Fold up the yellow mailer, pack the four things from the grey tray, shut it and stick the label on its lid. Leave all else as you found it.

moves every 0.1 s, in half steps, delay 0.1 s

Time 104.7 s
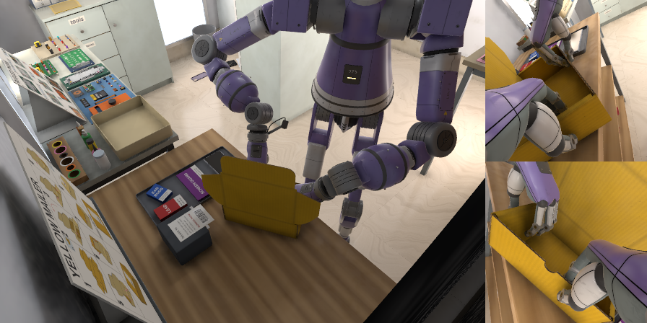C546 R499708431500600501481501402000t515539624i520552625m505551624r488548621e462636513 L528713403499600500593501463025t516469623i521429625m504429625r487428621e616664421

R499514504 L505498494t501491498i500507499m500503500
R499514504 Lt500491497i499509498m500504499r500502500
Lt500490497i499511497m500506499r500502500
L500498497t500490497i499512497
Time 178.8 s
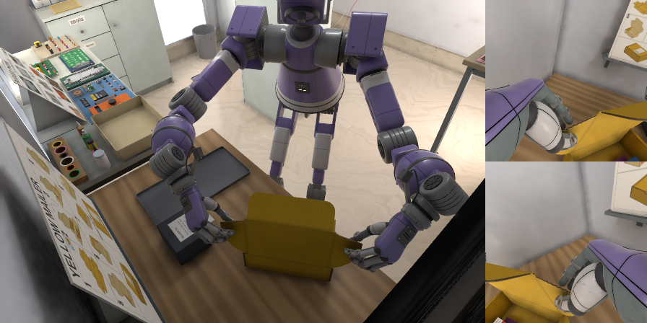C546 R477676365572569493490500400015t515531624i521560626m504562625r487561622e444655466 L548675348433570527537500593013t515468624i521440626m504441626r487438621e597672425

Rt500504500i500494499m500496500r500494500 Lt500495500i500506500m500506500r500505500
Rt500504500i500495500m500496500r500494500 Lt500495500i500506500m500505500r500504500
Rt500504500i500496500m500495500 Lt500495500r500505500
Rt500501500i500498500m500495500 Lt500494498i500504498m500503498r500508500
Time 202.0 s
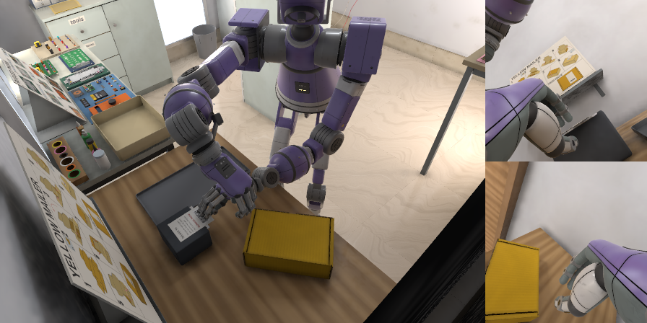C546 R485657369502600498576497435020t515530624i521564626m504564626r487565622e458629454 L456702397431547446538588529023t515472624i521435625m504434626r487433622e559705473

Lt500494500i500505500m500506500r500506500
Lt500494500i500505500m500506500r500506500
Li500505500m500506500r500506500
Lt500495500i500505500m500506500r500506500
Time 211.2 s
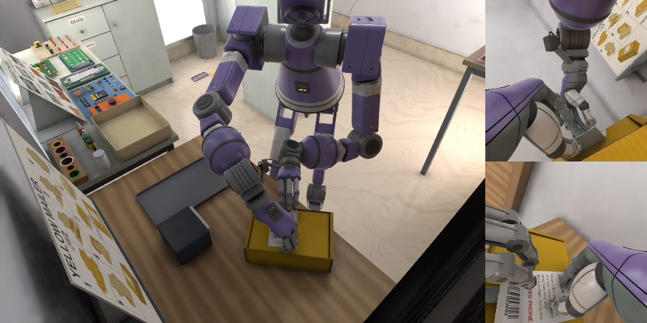C546 R510699370502600499576498435024t520525625i521564626m504564626r487565622e465653453 L514693391491547412505588546031t517478625i521432625m504432625r487432621e591707467

R497512497t493504499 L508492538t499500500
Rt493504499 L508490538
Rt494504499m500501500 L507492532
Rt495504499 L504496514
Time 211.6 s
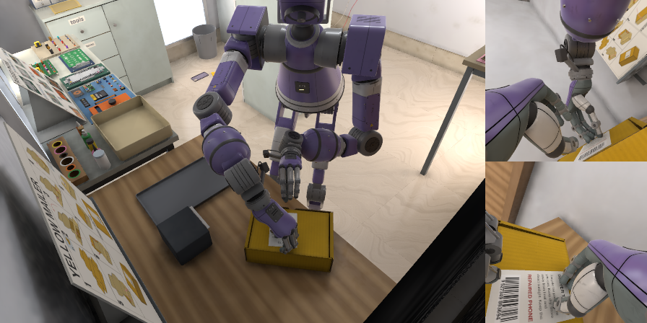C546 R510699370502600499576498435022t516527625i521564626m504564626r487565622e465653453 L516690400491547412504588546027t515474624i521432625m504432625r487432621e593709472

hold
Rt496503499m500501500
Rt497503499
hold
Rt499502500m500501500
hold
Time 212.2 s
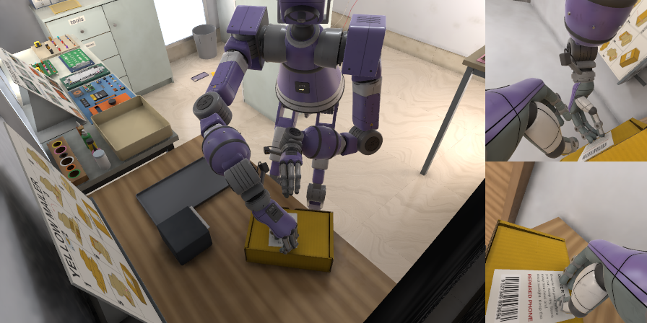C546 R510699370502600498576498435019t512531624i521564625m504565625r487565622e465653453 L516690402491547412504588546027t515474624i521432625m504432625r487432621e593709473

Rt500501500 L498502499
Rt501501500
Rt501500500m500499500
Rt502500500
R498508499t502499500 L503500500
R497500500 L517496504
R499492502t502499501 L535494511e540496502
R494486508500498500500t502499501 L550490518500502500500
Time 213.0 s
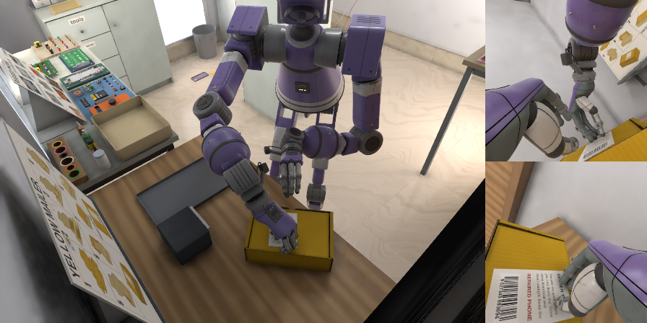C546 R510699370502600498576498435019t514531624i521564625m504564625r487565622e465653453 L518689402491547412504588547027t515474624i521432625m504432625r487432621e594709474

R489486517 L556490520
R488496521500496500500 L552490519
R486508520500496500500e474502512 L541492516
R493518512 L525494508
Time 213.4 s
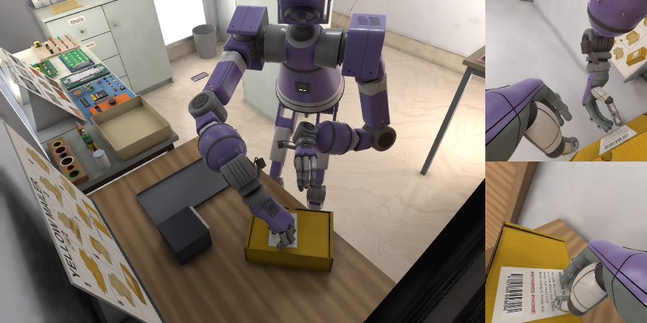C546 R508697372502600498577498437020t515530625i521564625m504564625r487565622e461653455 L528687406490547412505588547027t515474624i521432625m504432625r487432621e606707476

R496520505t499500500 L509498502
R500514500
hold
R500502500
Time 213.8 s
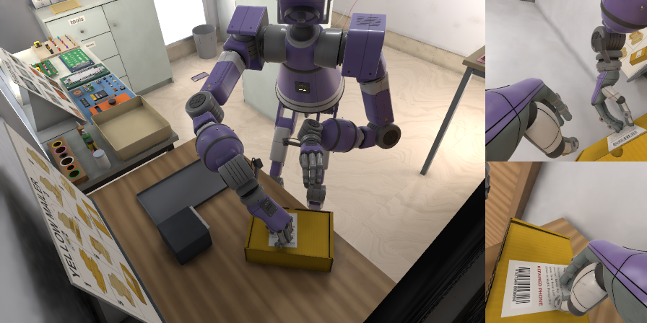C546 R507699374502600498578498437019t516530625i521564625m504564625r487565622e459654456 L532686408490547412505588546027t515474624i521432625m504432625r487432621e609706477

R500494500
R503488505
R508486512
R514492524
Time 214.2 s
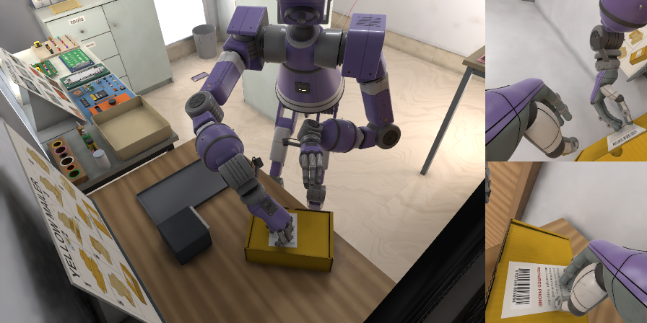C546 R508698374502600499578498437020t515530625i521564625m504564625r487565622e458653456 L532687407491547412505588547027t515474624i521432625m504432625r487432621e609706477

R520498532
R518508528
R513514519
R505516509
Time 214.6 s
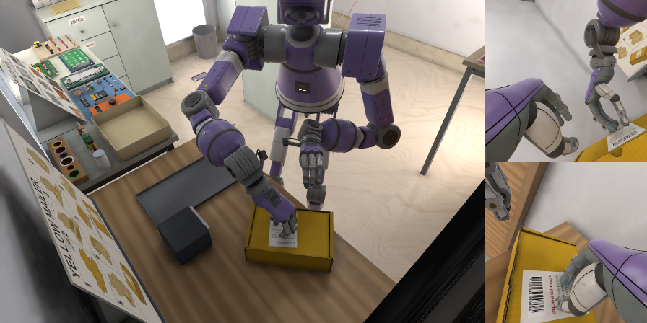C546 R511697380502600498578498437020t515529625i521564625m504564625r487565622e455654459 L531687408491547412505588547027t515474624i521432625m504432625r487432621e609706477

R500518503
hold
R500510500
R500502500
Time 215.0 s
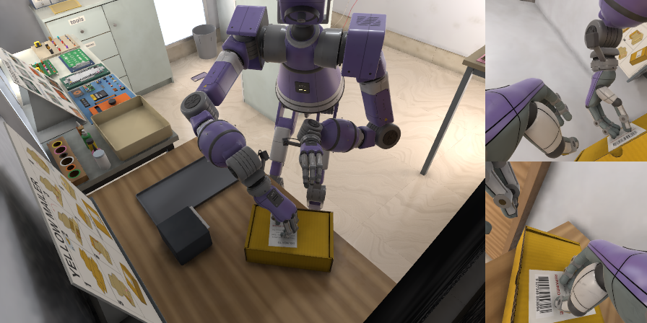C546 R512699381502600498578497437019t515530624i521564625m504564625r487565622e454656459 L532686408491547412505588546027t515474624i521432625m504432625r487432621e609706477

R500494500
R498488506t501499500
R496486515
R493492528
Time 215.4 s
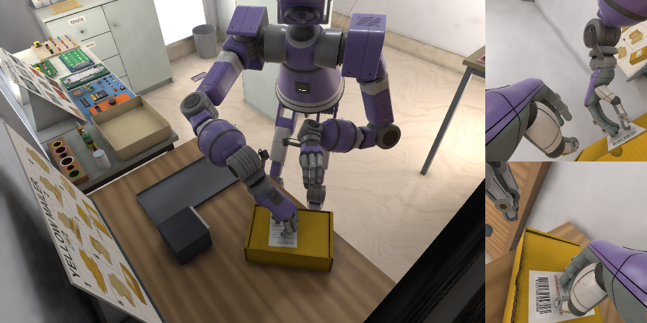C546 R512698382502600499578498437020t515529625i521564625m504564625r487565622e454655459 L532687407491547412505588547027t515474624i521432625m504432625r487432621e609706477

R491498536
R490506531e472500521
R495514522
R497518510
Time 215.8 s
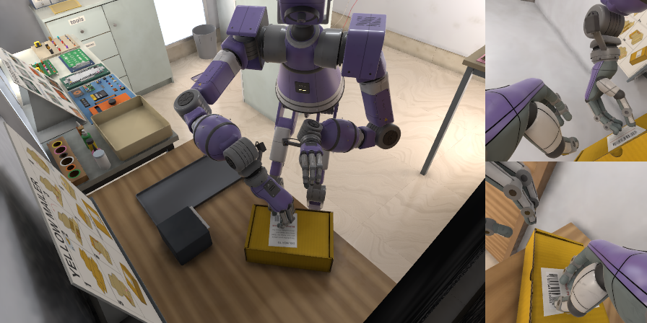C546 R510698388502600498578498437020t515529624i521564625m504564625r487565622e448656464 L531687408491547412505588546027t515474624i521432625m504432625r487432621e609706477

R499520504
R500512500
R500510500t499500500
R500502500
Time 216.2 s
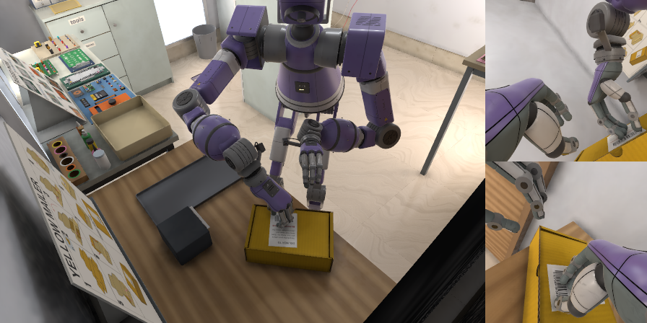C546 R510700390502600498578498437020t515529624i521564625m504564625r487565622e447656465 L532687408491547412505588546027t515474624i521432625m504432625r487432621e609706477

R503492500
R510486500
R520486504
R526498506
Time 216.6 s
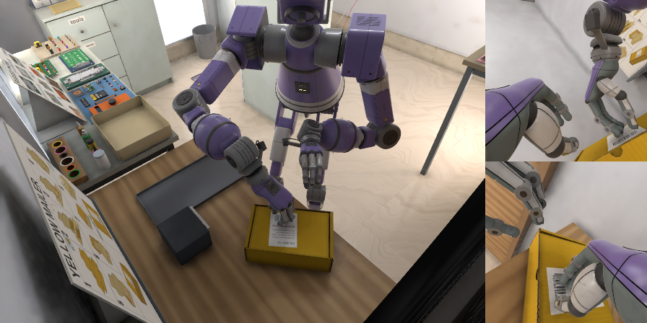C546 R511698390502600499578498437020t515529624i521564625m504564625r487565622e447656464 L531687408491547412505588547027t515474624i521432625m504432625r487432621e609706477

R525508505
R515516504
R504520501
R500514500
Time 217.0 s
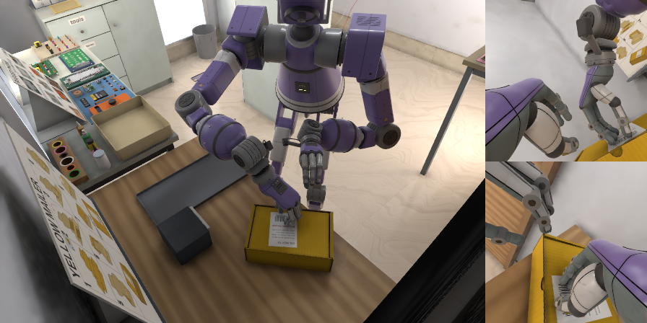C546 R515700391502600498578498437020t515529624i521564625m504564625r487565622e449657463 L532687408491547412505588547027t515474624i521432625m504432625r487432621e609706477

Rt500501500
hold
hold
R496490499t500494500i500507500m500507500r500506500
R491470498t500487500i500514500m500511500r500510500
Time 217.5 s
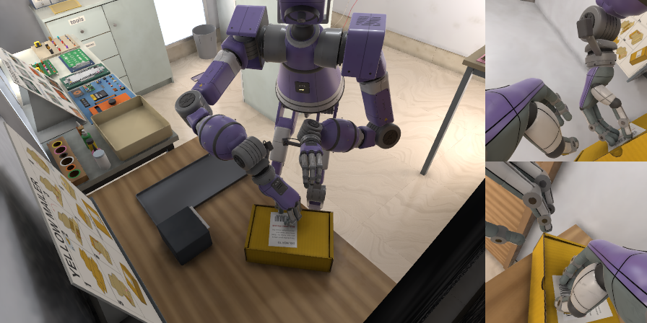C546 R515700391501600499578498437020t515529624i521564625m504564625r487565622e449657463 L532687408491547412505588547027t515474624i521432625m504432625r487432621e609706477

R479450503t500485500i500515500m500515500r500514500
R463448511t500490500i500509500m500510500
R435458522t500496500e453476532
R412466531m500501500e441478547 L500500500
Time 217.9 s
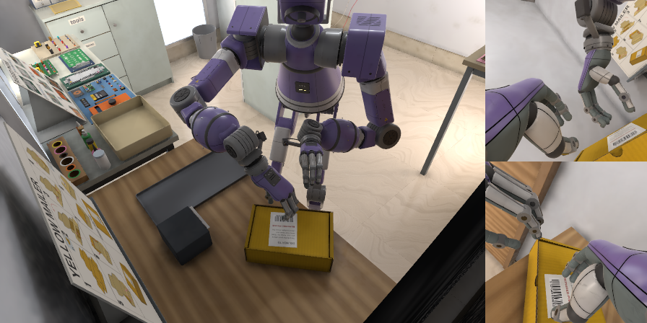C546 R509690392502600498578498437050t515515624i521579626m504579625r487579622e446653465 L532687408491547412505588547027t515474624i521432625m504432625r487432621e609706477

R404472535e441486555
R401472535e446488556
R404474535e451486556
R405474533
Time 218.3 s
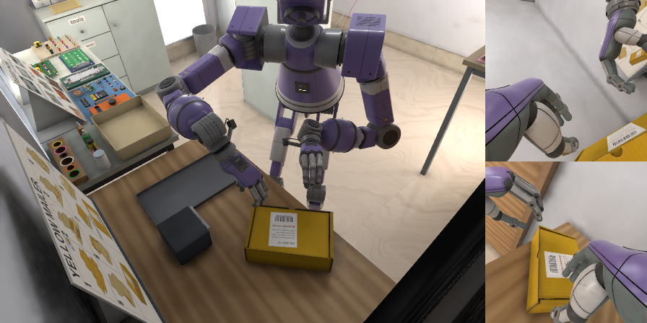C546 R488684400502600498578497437050t515514624i521579626m504579625r487580622e433650476 L532687408491547412505588547027t515474624i521432625m504432625r487432621e609706477

R423478527
R445486520
R470492511
hold
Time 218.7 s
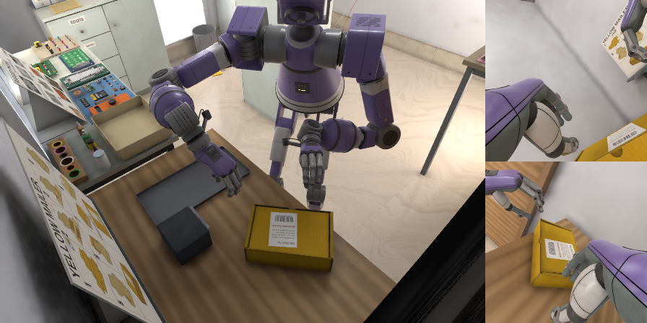C546 R473680405502600498578497437050t515514624i521579626m504579625r487580622e426648486 L532687408491547412505588547027t515474624i521432625m504432625r487432621e609707477

hold
R501502498
hold
hold
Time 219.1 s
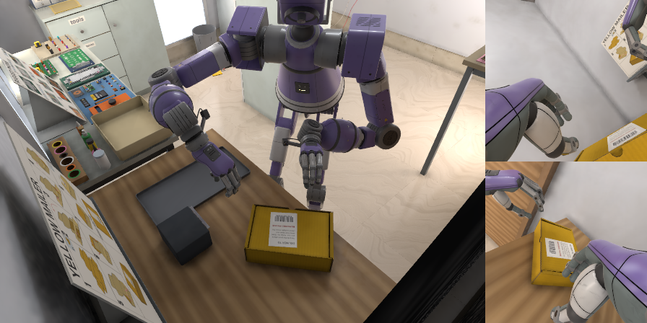C546 R473680405502600498578498437050t515514624i521579626m504579625r487580622e426647486 L532687408491547412505588547027t515474624i521432625m504432625r487432621e609707477

R500500500
hold
hold
hold
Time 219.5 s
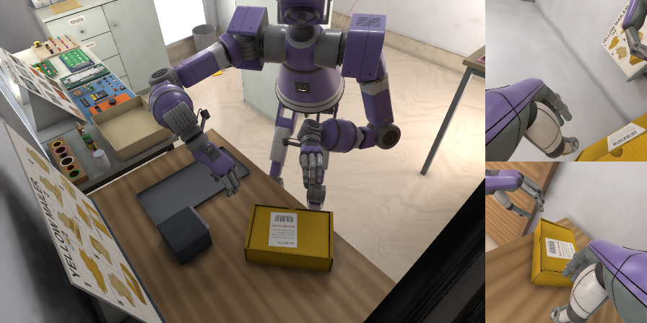C546 R473680405502600498578498437050t515514624i521579626m504579625r487580622e426647486 L532687408491547412505588547027t515474624i521432625m504432625r487432621e609707477

hold
hold
hold
hold
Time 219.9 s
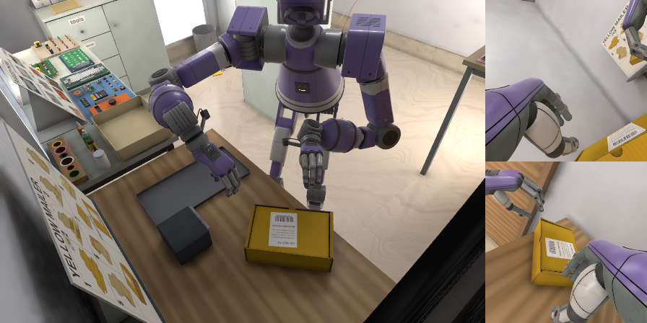C546 R473680405502600498578498437050t515514624i521579626m504579625r487580622e426647486 L532687408491547412505588547027t515474624i521432625m504432625r487432621e609707477

done
